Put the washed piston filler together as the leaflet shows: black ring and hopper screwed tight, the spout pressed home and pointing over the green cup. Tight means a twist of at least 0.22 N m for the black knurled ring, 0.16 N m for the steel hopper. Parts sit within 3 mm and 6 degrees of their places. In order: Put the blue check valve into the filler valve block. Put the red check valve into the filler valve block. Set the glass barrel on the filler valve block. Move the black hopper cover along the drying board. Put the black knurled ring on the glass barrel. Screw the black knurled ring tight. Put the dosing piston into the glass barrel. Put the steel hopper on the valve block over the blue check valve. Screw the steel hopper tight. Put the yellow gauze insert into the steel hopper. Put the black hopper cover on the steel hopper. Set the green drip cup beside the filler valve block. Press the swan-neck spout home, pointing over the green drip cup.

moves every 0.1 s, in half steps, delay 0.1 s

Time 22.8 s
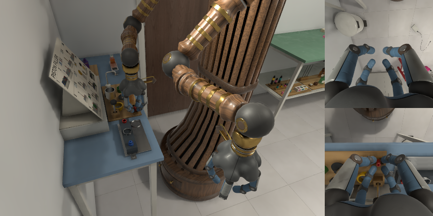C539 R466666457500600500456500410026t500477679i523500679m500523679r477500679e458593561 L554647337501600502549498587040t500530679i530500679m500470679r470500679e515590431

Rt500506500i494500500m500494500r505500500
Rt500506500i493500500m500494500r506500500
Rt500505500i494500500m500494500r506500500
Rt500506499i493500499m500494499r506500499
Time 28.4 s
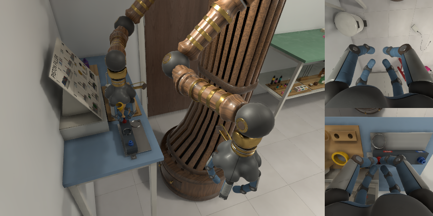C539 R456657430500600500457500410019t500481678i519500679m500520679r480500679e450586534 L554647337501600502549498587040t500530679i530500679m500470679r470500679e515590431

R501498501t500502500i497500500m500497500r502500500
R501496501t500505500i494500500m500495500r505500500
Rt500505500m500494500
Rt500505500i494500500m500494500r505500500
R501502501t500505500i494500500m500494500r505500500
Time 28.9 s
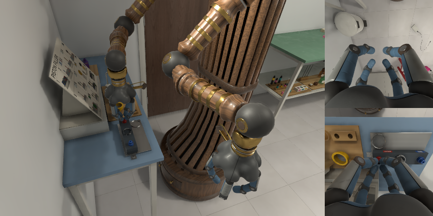C539 R456657430500600500457500410011t500485679i515500679m500515679r484500679e450586534 L554647337501600502549498587040t500530679i530500679m500470679r470500679e515590431

R501508501t500505500i494500499m500494499r505500500
R500514503t500505500i493500499m500493499r506500500
R500516503t500506500i496500499m500495499r507500500
R501520504t500507496i489500494m500490494r509500494
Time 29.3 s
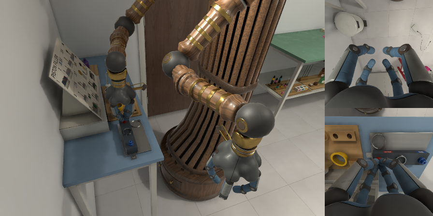C539 R456658430500600500457500410004t500488680i512500680m500512680r488500680e451587534 L554647337501600502549498587040t500530679i530500679m500470679r470500679e515590431

R501522501
R501522501t500506495
R500522503
R500520503
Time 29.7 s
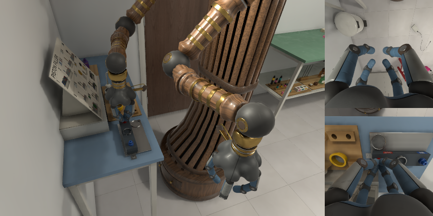C539 R456659430500600500457500410003t500488679i511500680m500511679r488500679e451587534 L554647337501600502549498587040t500530679i530500679m500470679r470500679e515590431

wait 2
R501510504t500503498i495500497m500495498r505500498
R501498504t500501500i499500500m500499500r500501500e493494498
R500484503t500499500i501500500m500501500r499500500
R501466504t500498500i501500500m500501500r498500500
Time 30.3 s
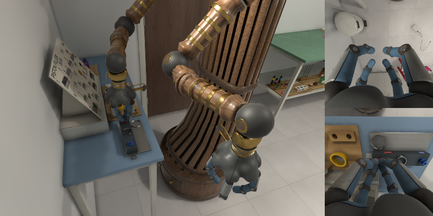C539 R456659430500600500457500410005t500488680i512500680m500512680r487500679e451587534 L554647337501600502549498587040t500530679i530500679m500470679r470500679e515590431

R503446511t500494499i507500499m500506499r494500499
R502436523t500489499i512500498m500511499r489500499
R502444540t500485500i516500499m500516500r484500500
R502458559t500487500i514500500m500515500e491496548
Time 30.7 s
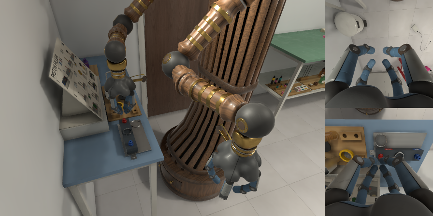C539 R456649432499600500457499410014t500482679i517500679m500516679r483500678e448585536 L554647337501600502549498587040t500530679i530500679m500470679r470500679e515590431

R502476579e496502568
R503488595e506508584
R504492605e500498595
R504490610e484474602
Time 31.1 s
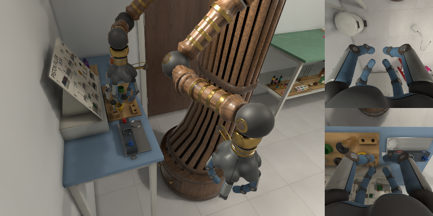C539 R457642451499600499457499410042t500469679i530500679m500531679r470500679e448586552 L554647337501600502549498587040t500530679i530500679m500470679r470500679e515590431

R503490606e489470597
R503492595e503480586
R503500578
R505506559
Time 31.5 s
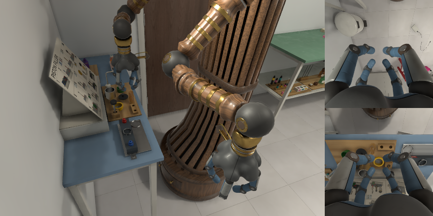C539 R458640472499600499457498410042t500469679i530500679m500531679r469500679e448581574 L554646337501600502549498587040t500530679i530500679m500470679r470500679e515590431

R502510537
R501512518
R501510507
hold
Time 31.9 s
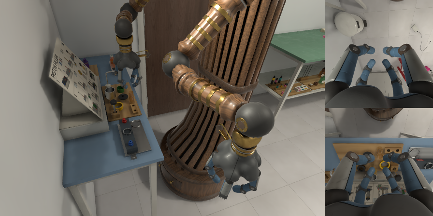C539 R458643480500600499457499410042t500469679i530500679m500531679r469500679e451581583 L554646337501600502549498587040t500530679i530500679m500470679r470500679e515590431

hold
R501498501
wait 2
R504512499
R507528496
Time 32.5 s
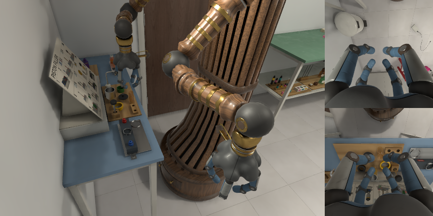C539 R458643480500600500457500410042t500469679i530500679m500531679r469500679e451581583 L554646337501600502549498587040t500530679i530500679m500470679r470500679e515590431

R507540496
R507546499
R504540499
R503530500
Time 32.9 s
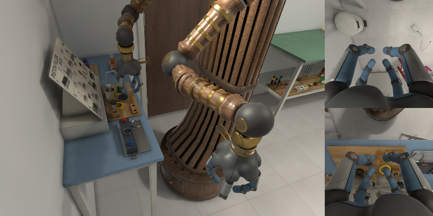C539 R459652479500600500457500410042t500469679i530500679m500531679r469500679e453583583 L554646337501600502549498587040t500530679i530500679m500470679r470500679e515590431

R501524501
R501520501
R503510500
R503502500
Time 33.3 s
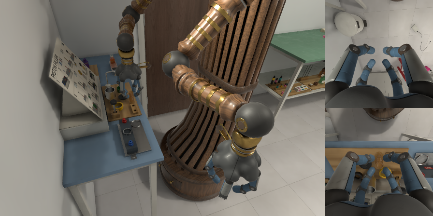C539 R459658479500600500457500410042t500469679i530500679m500531679r469500679e454584583 L554646337501600502549498587040t500530679i530500679m500470679r470500679e515590431

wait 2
Rt500505500i495500500m500495500r505500500
hold
Rt500505500i495500500m500495500r506500500
Rt500505500i494500500m500495500r506500500
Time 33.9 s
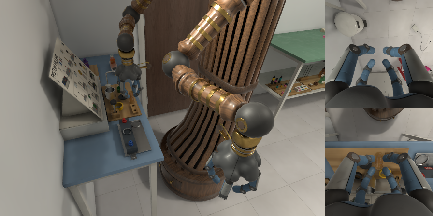C539 R459658479500600500457500410036t500473679i528500679m500528679r472500679e454584583 L554646337501600502549498587040t500530679i530500679m500470679r470500679e515590431

Rt500505500i494500500m500495500r506500500
Rt500505500i494500500m500495500r506500500
Rt500505500i494500500m500495500r506500500
Rt500501500i498500499m500495500r503500499
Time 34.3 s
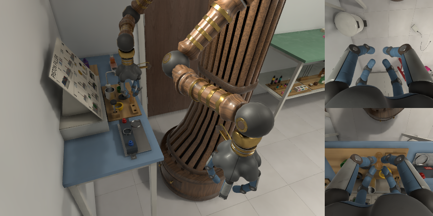C539 R459658479500600500457500410025t500478679i522500680m500523679r479500680e454584583 L554646337501600502549498587040t500530679i530500679m500470679r470500679e515590431

Rt500501500i497500499m500499500
Rt500508496i486500493m500489494r513500493
Rt500516491i476500486m500479487r524500486
Rt500521487i469500480m500471481r531500480
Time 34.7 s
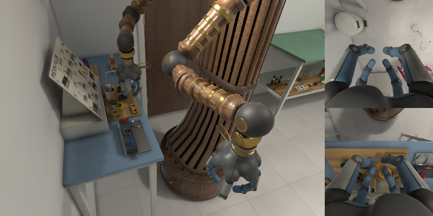C539 R459658479500600500457500410022t500479679i521500680m500521679r480500680e454584583 L554646337501600502549498587040t500530679i530500679m500470679r470500679e515590431

Rm500473482
hold
hold
R501480501
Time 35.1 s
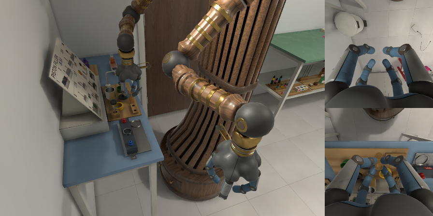C539 R459658479500600500457500410019t500481678i519500679m499519678r481500679e454584583 L554646337501600502549498587040t500530679i530500679m500470679r470500679e515590431

R501462499
R503446489
R503438477
R505446459
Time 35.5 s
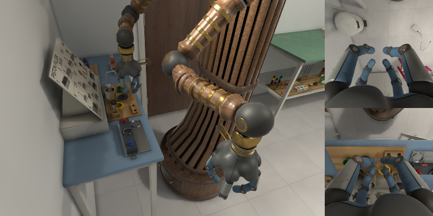C539 R459652478500600500457500410019t500481678i519500679m499519678r481500679e453583582 L554646337501600502549498587040t500530679i530500679m500470679r470500679e515590431

R507462438e476500429
R508478417e477504408
R507490401e483504394
R509494388i471498481e486500385
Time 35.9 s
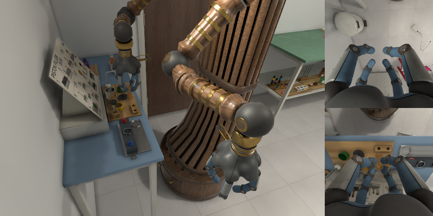C539 R460642464500600500457500410019t500481678i519500679m499519678r481500679e448583567 L554646337501600502549498587040t500530679i530500679m500470679r470500679e515590431

R510492384e488494381
R510490384e492486382
R509490386e496480387
R507490395e499476398
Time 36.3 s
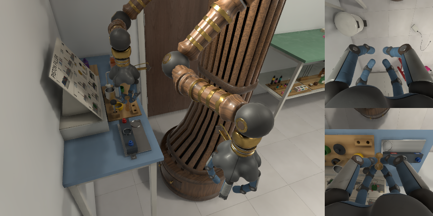C539 R461640442500600501457501410019t500481678i519500679m500519678r481500679e445582540 L554647337501600502549498587040t500530679i530500679m500470679r470500679e515590431

R507492407e501476412
R505498425e504480429
R504504443e506486446
R502508465e506492469
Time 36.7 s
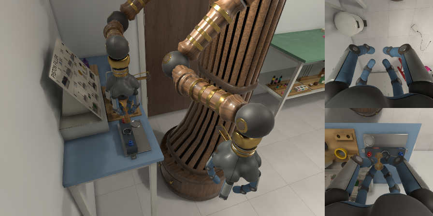C539 R463639418500600501457501410019t500481678i519500679m500519678r481500679e445577520 L554647337501600502549498587040t500530679i530500679m500470679r470500679e515590432

R500512483
R499508496
Rm501473483
hold
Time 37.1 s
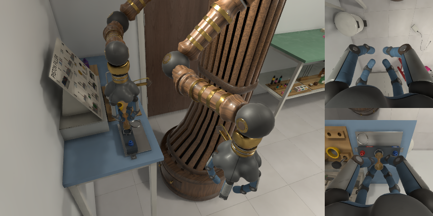C539 R463641412500600501457501410019t500481678i519500679m500519678r481500679e446576515 L554647337501600502549498587040t500530679i530500679m500470679r470500679e515590431

hold
hold
hold
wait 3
R501514504
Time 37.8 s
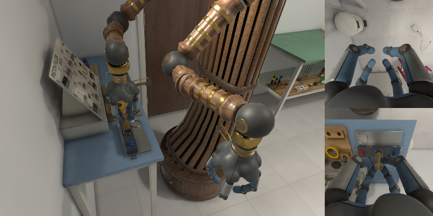C539 R463641412500600500457500410019t500481678i519500679m500519678r481500679e446576515 L554647337501600502549498587040t500530679i530500679m500470679r470500679e515590431

R501530504501502499500
R500532503
R499524501500500500500
R500522503
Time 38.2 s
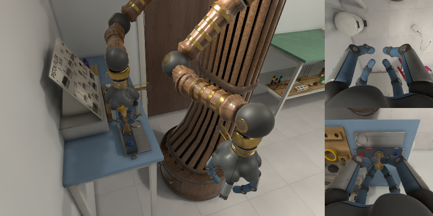C539 R463647412501600501456501410019t500481678i519500679m500519678r481500679e448578515 L554647337501600502549498587040t500530679i530500679m500470679r470500679e515590431

R501520504
R500510503
R500504503
hold
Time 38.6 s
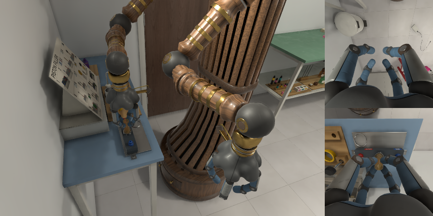C539 R462650412500600501456501410019t500481678i519500679m500519678r481500679e449579515 L554647337501600502549498587040t500530679i530500679m500470679r470500679e515590431

hold
R501502501t500510495i485499492m501486493r515500492
R501500501t500500501i499500500m500499500r501500500
R501498504t500499500i501500500m500501500r499500500
Rt500499500i501500500m500502500r499500500
Rt500498499i501500499m500502499r498500499
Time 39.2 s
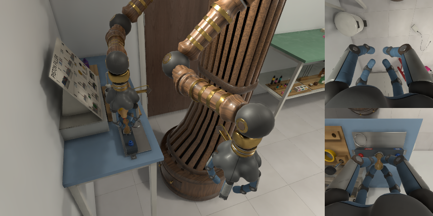C539 R462650412500600501456501410023t500479679i521500680m500521679r479500680e449579515 L554647337501600502549498587040t500530679i530500679m500470679r470500679e515590431

R501496501t500498499i502500499m500502499r498500499
R501482501t500492499i508500499m500508500r491500499
R500464503t500493500m500507501r492500500e487484496
R498452510t500495500i506500500r494500500e482480501
R495450521i502500501
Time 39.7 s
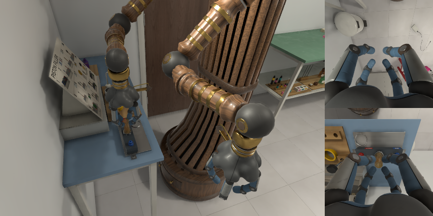C539 R462646412500600501456501410035t500472678i527500678m500527678r473500678e448578515 L554647337501600502549498587040t500530679i530500679m500470679r470500679e515590431

R491462545501498499500
R486476569501496499500
R482490593500494500500e485512585
R476500610500490500500e486512603
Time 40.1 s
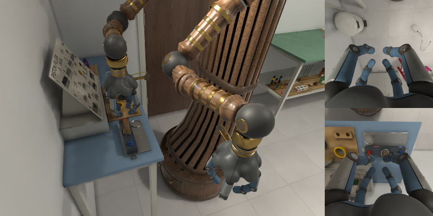C539 R460638421501600501458501409038t500471678i529500679m500529679r471500678e444577524 L554647337501600502549498587040t500530679i530500679m500470679r470500679e515590431

R474506617500488500500e493512610
R474510617501488499500e497508612
R474512617503488500500e501502610
R474512617503486500500e503496612
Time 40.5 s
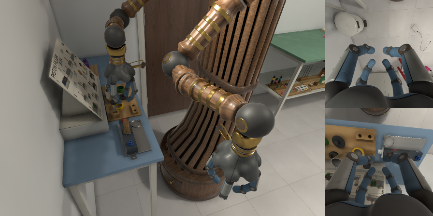C539 R455639446500600499465499406038t500471678i529500679m500529679r471500678e443580549 L554646337501600502549498587040t500530679i530500679m500470679r470500679e515590431

R476512616501486499500e507488613
R474510614501488499500e510482610
R477510606503488500500e511478601
R482514593503488500500e513476585
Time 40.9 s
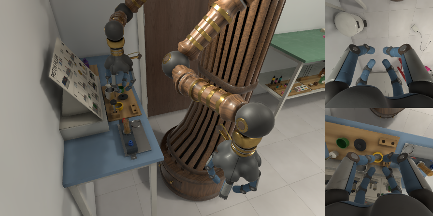C539 R449641471500600499475499403038t500471678i529500679m500529679r471500678e445578576 L554646337501600502549498587040t500530679i530500679m500470679r470500679e515590431

R483516575503492500500
R488516556501496499500
R494516537
R498514518
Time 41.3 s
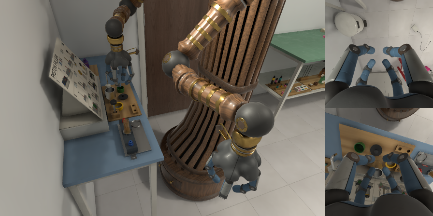C539 R446645488500600499481499402038t500471678i529500679m500529679r471500678e449574592 L554646337501600502549498587040t500530679i530500679m500470679r470500679e515590431

R501510507
R501502501
hold
hold
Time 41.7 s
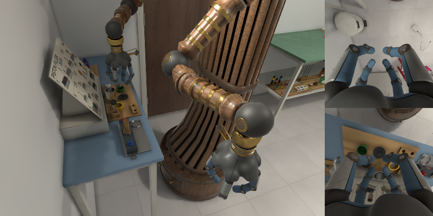C539 R445647491500600500481500402038t500471678i529500679m500529679r471500678e450574595 L554646337501600502549498587040t500530679i530500679m500470679r470500679e515590431

hold
hold
hold
R503498497
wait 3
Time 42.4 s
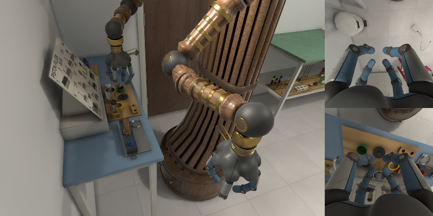C539 R445647490500600500481500402038t500471678i529500679m500529679r471500678e450574594 L554646337501600502549498587040t500530679i530500679m500470679r470500679e515590431

R501518499
R503540497
R503558497
R501566499
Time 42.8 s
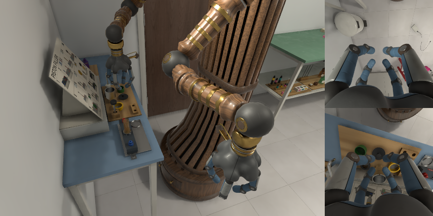C539 R445653490501600500481500402038t500471678i529500679m500529679r471500678e451575594 L554646337501600502549498587040t500530679i530500679m500470679r470500679e515590431

R501556501
R503544500
R503532500
R503524500
